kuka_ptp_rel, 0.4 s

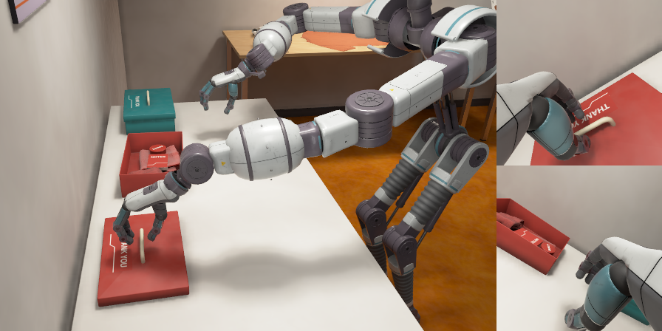R joints 95 73 -86 123 25 -63 79, 701 -348 150, 25 -5 -97, 95 -18 26, 61, tips 21 17 153, 30 99 155, 6 99 154. L joints 101 23 -84 34 76 -34 9, 1083 278 73, 15 -2 -99, -98 10 -15, 33, tips 22 -32 153, 30 -84 154, 6 -87 154. Torso joints 464. Base. Camera 1157 1270 789, -30 -83 -47, -94 33 2

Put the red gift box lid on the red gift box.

R: PTP_REL {A1 0.01, A2 -0.04, A3 0.00, A4 -0.07, A5 0.03, A6 0.02, A7 -0.03}
R: GRIP(61.5)
L: PTP_REL {A1 -0.89, A2 -1.09, A3 0.80, A4 -2.20, A5 0.63, A6 0.80, A7 -1.85}
L: GRIP(27.9)
L: SET_thumb({thumb_x 0.0, thumb_y -5.2, thumb_z -0.2})
L: SET_index({index_x 0.0, index_y 4.0, index_z -0.2})
L: SET_middle({middle_x 0.0, middle_y 5.4, middle_z 0.0})
